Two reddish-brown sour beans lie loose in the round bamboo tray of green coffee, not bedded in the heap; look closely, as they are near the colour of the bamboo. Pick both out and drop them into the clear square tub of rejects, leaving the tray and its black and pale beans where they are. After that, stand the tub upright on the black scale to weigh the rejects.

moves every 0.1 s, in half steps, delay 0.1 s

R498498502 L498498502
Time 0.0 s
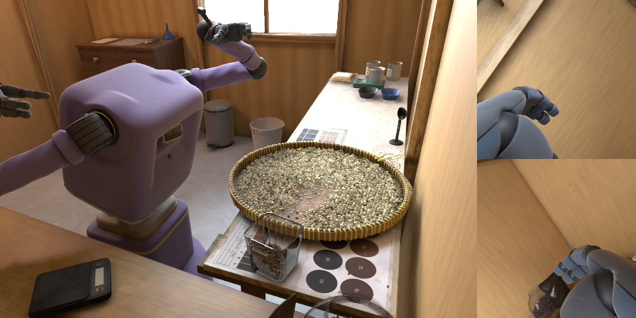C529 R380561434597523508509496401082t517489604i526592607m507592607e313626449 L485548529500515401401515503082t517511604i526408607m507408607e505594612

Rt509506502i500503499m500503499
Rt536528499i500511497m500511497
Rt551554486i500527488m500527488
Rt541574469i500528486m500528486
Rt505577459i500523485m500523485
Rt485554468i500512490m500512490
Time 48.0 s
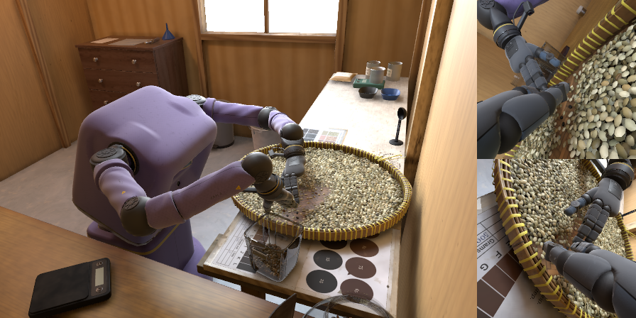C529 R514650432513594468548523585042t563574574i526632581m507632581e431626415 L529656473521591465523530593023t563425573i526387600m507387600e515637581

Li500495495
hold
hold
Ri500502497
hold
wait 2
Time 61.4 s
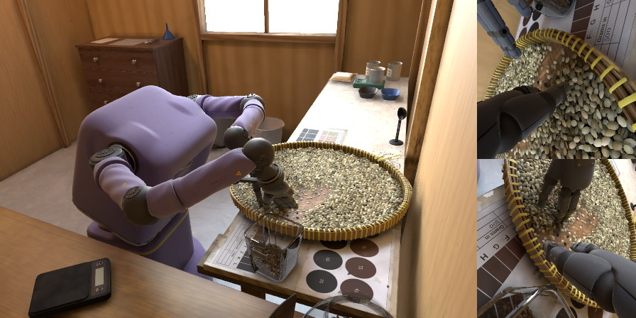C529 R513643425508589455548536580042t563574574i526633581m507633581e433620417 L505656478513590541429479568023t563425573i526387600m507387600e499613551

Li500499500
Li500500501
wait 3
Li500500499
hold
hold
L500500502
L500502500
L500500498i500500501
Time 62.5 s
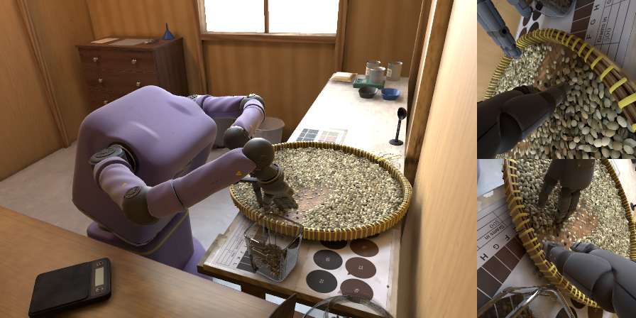C529 R513643425508589455548536580042t563574574i526633581m507633581e433620417 L505656478513590541429479568023t563425573i526387600m507387600e499614551

L500498498
L500498498
L502498498
L504498498
L504498496i500500499
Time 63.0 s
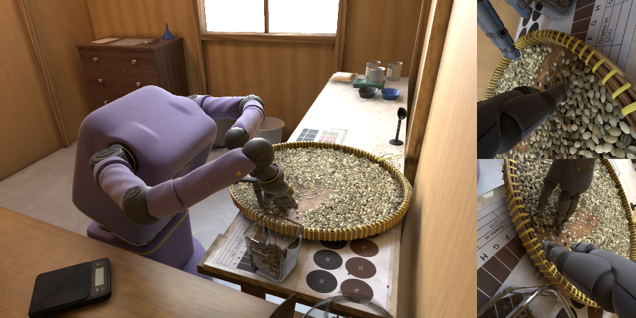C529 R513643425508589455548536580042t563574574i526633581m507633581e433620417 L506656477513590541429479567023t563425573i526387600m507387600e498614550

L504498496
L504498496
hold
L502498500
hold
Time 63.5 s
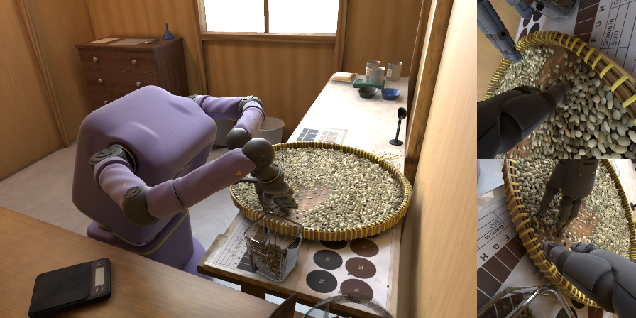C529 R513643425508589455548536580042t563574574i526633581m507633581e433620417 L507656475513590541429479567023t563425573i526387600m507387600e497614549

hold
hold
hold
hold
hold
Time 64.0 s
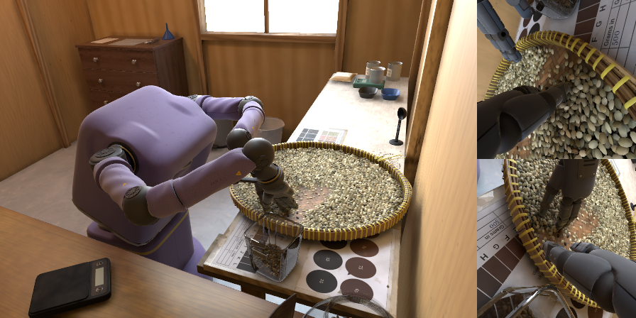C529 R513643425508589455548536580042t563574574i526633581m507633581e433620417 L507656475513590541429479568023t563425573i526387600m507387600e497614549

hold
hold
hold
hold
hold
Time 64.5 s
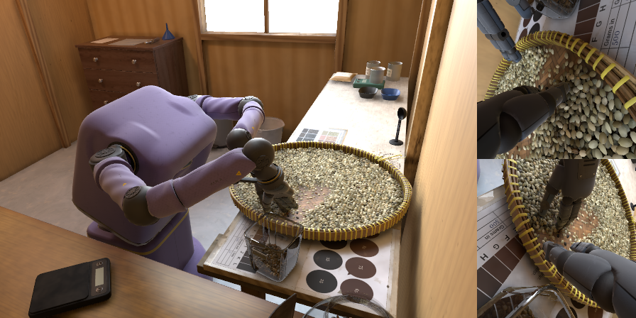C529 R513643425508589455548536580042t563574574i526633581m507633581e433620417 L507656475513590541429479568023t563425573i526387600m507387600e497614549

hold
hold
hold
hold
hold
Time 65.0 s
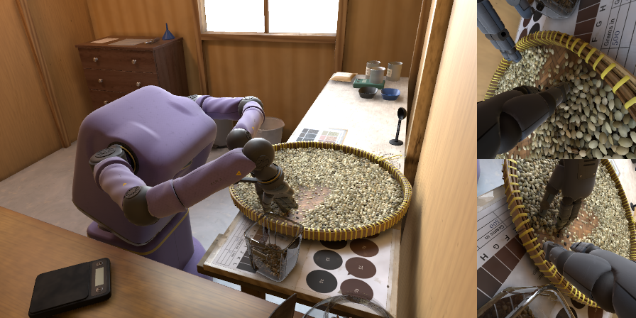C529 R513643425508589455548536580042t563574574i526633581m507633581e433620417 L507656475513590541429479568023t563425573i526387600m507387600e497614549

hold
hold
hold
L500498500
L502498498
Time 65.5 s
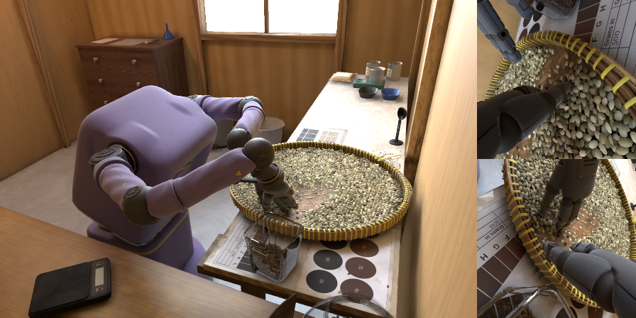C529 R513643425508589455548536580042t563574574i526633581m507633581e433620417 L507656475513590541429479568023t563425573i526387600m507387600e497614549

L502498498
L504496496
L505496494
L505498494
L504498496
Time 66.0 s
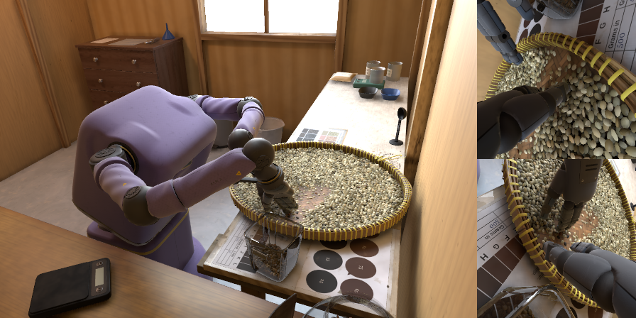C529 R513643425508589455548536580042t563574574i526633581m507633581e433620417 L509656473513590541429479567023t563425573i526387600m507387600e496615547

hold
L500498502
L500498502
hold
hold
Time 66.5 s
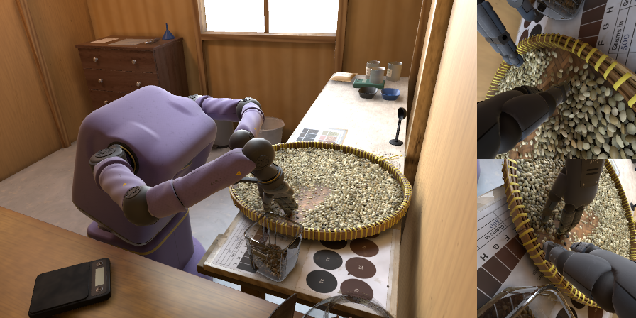C529 R513643425508589455548536580042t563574574i526633581m507633581e433620417 L509656472513590541429479568023t563425573i526387600m507387600e496615547

hold
hold
Li500499500
hold
hold
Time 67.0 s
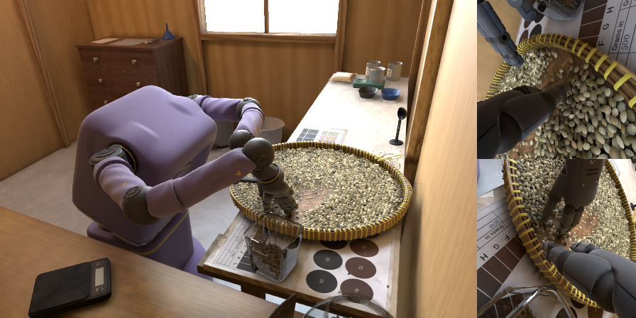C529 R513643425508589455548536580042t563574574i526633581m507633581e433620417 L510656472513590541429479568023t563425573i526387600m507387600e496615546

hold
hold
Li500501500
hold
hold
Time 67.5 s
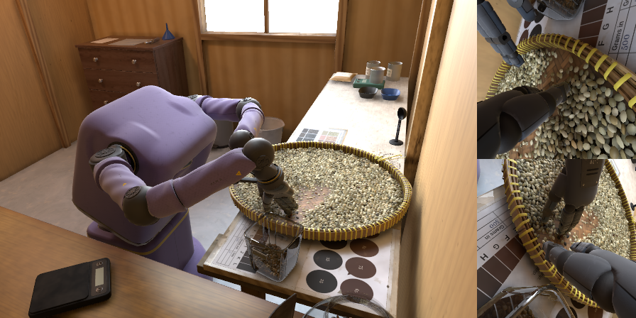C529 R513643425508589455548536580042t563574574i526633581m507633581e433620417 L509656472513590541429479568023t563425573i526386600m507386600e496615547

hold
hold
hold
hold
L500498504500502500500
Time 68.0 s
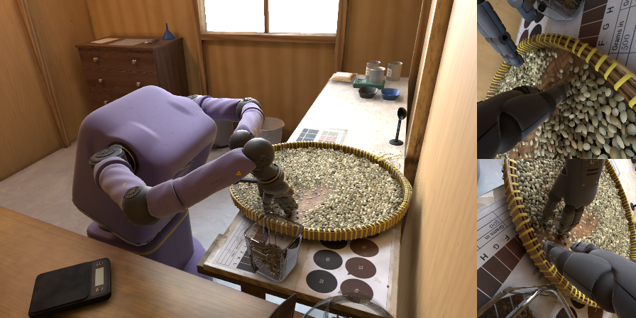C529 R513643425508589455548536580042t563574574i526633581m507633581e433620417 L510656472513590541429479568023t563425573i526387600m507387600e496615547

L503498508500510500500
L509496515500520500500
L516496518500528500500
L520498518500532502500
L519498516500532502500
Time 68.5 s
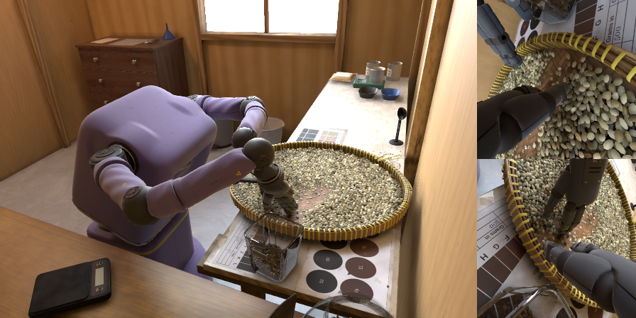C529 R513643425508589455548536580042t563574574i526633581m507633581e433620417 L512656474519590539439479577023t563425573i526387600m507387600e500615551

L517498512500528500500
L517498508500526500500
L515498507500526502500
L515498507498524504500
L516498503498524502500e510506517
